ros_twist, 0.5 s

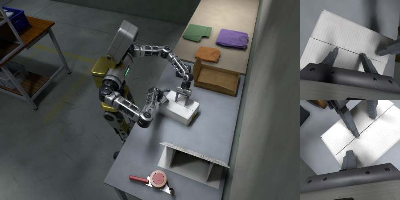R 396 53 120, 44 37 -82, 64 -76 0, 0. L 500 62 121, -13 -44 -89, -98 21 3, 70. Base. Camera 582 -974 1411, -19 60 -77, 96 26 -4

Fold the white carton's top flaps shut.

right_twist: {linear: {x: 0.000, y: 0.000, z: 0.000}, angular: {x: 0.00, y: 0.00, z: 0.00}}
right_gripper: {position: 0.000}
left_twist: {linear: {x: -0.042, y: -0.012, z: -0.015}, angular: {x: -0.02, y: -0.10, z: 0.64}}
left_gripper: {position: 0.070}
cmd_vel: {linear: {x: 0.000, y: 0.000}, angular: {z: 0.000}}
